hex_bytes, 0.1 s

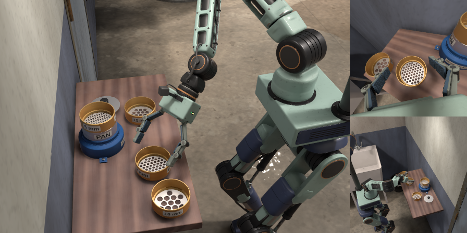R -66 825 773, -50 68 -54, -73 0 68, 122. Camera 1748, 0 67 75, 100 0 0

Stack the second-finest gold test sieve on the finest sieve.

7DB7FF8248008008001E1
